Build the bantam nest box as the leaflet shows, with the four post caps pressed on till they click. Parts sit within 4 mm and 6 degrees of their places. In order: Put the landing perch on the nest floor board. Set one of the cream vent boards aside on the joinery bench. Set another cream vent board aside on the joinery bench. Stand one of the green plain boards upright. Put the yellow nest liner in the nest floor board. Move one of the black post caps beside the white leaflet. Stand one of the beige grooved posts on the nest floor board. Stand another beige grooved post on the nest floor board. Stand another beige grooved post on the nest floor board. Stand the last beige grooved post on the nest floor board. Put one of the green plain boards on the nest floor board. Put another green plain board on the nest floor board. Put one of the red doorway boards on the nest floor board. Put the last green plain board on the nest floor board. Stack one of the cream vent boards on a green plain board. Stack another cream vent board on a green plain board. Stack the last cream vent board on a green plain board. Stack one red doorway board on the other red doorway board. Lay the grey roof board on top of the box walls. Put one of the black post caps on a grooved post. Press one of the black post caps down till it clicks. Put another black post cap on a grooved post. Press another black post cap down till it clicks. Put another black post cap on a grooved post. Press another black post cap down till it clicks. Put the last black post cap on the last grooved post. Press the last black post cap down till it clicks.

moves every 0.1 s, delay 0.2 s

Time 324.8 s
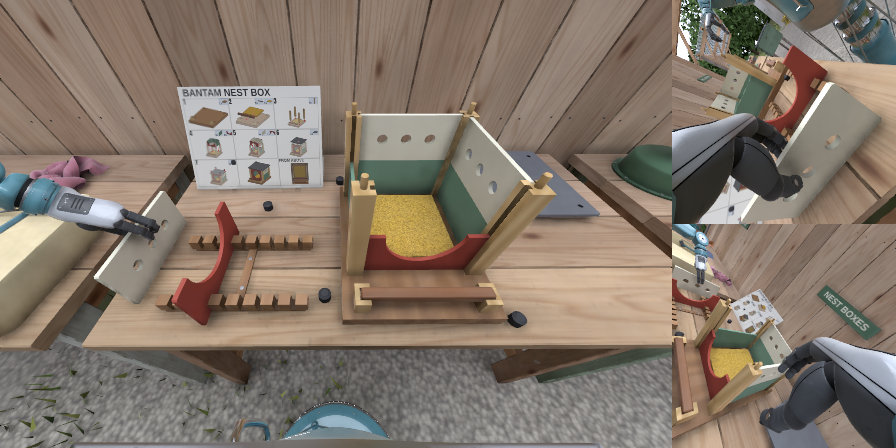C547 R603529300486597521446475580058t515510624i523583626m506583625e639536221 L394597331506595531400506501032t515476624i524429625m507429625e372550250 E500548

Lt501499500i500501500m500501500
Lt501491497i499504498m499504498
Lt500498500i500503500m500503500
hold
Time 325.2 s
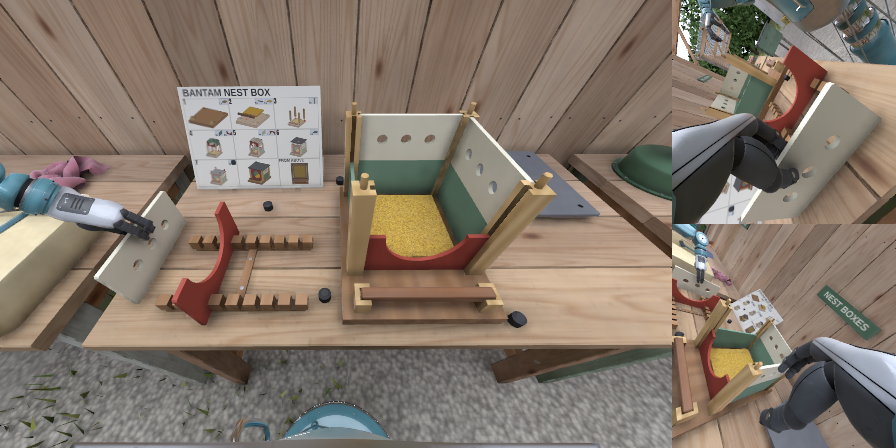C547 R603529300486597521446475580058t515510624i523583626m506583625e639536221 L394597331506595531400506501010t515466624i524441626m507441625e372550250 E500548

Lt500499500i500499500m500499500
Lt501489496i499503498m499503498
Lt503480491i498507496m499507495
Lt503481492i498509496m499509495
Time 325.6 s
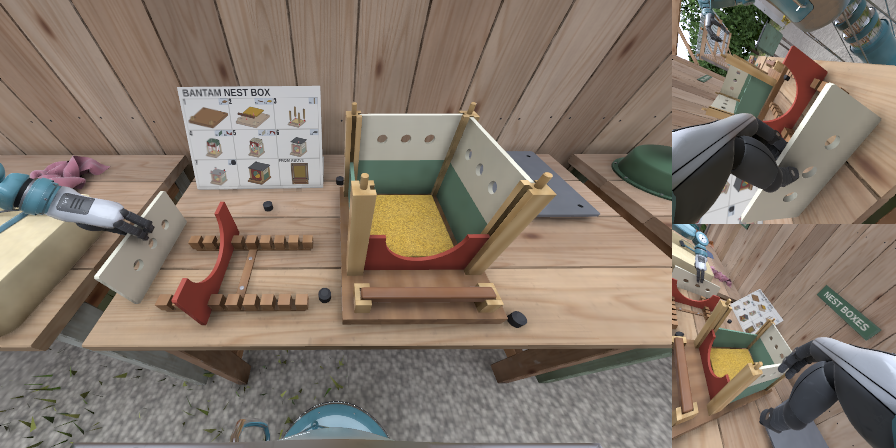C547 R603529300486597521446475580058t515510624i523583626m506583625e639536221 L393597331506595531400506501007t515465624i524443625m507443625e372550250 E500548

L500499500t502481492i498511496m500510495
L500494500t502482493m500510496
L500488501
L500483501
